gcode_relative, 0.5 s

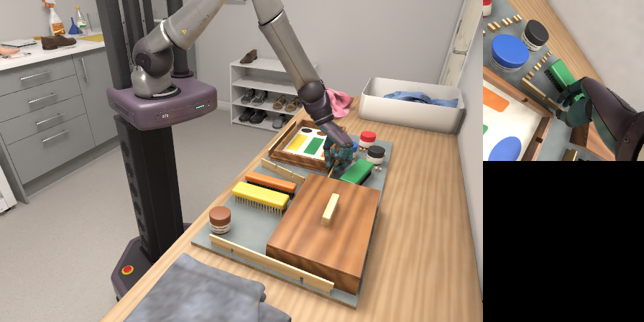R 499 336 851, 3 -21 -98, 92 40 -6, 11, tips 15 34 124, 24 60 125, 6 60 125, -10 40 66, -21 39 59. Base. Camera 963 -409 1359, -66 55 -51, 64 77 0

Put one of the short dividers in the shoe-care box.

G91 G1 X-0.5 Y-0.3 Z-2.9 A0.0 B0.0 C0.0 S2.7
M100 (thumb) 0.0 5.2 0.0
M100 (index) -0.3 -5.2 0.7
M100 (middle) 0.0 -4.2 -0.1
